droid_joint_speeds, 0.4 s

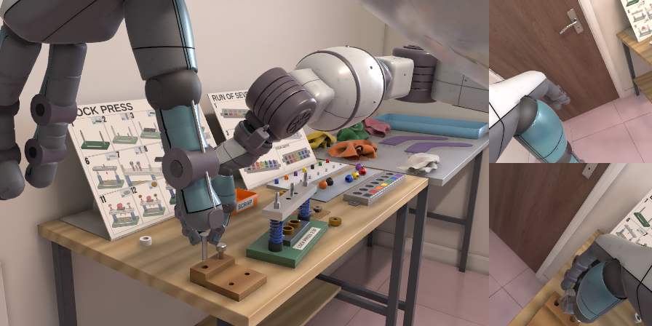R joints 134 30 -97 108 59 -74 77, 779 35 90, 0 1 -100, 99 12 0, 9, tips 22 43 153, 34 71 155, 9 72 154. L joints 133 85 -63 123 86 -88 37, 598 428 306, 0 0 -100, -100 0 0, 119, tips 22 14 152, 30 -130 154, 6 -130 154. Torso joints 267. Base. Camera 396 625 387, 45 -86 -24, -88 -47 2

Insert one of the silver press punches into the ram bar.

[0.20, 0.23, 0.11, 0.14, 0.26, -0.09, -0.17, 1.00, -0.002, 0.003, -0.001, 0.000, 0.000, 0.000, 0.000, -0.002, 0.003, 0.00, 0.00, 0.00, 0.00, 0.00, 0.00, 0.00, 0.00, 0.000, 0.000, 0.000, 0.000, 0.000, 0.000, 0.000, 0.000, 0.000, 0.002, 0.000, 0.000, 0.000]
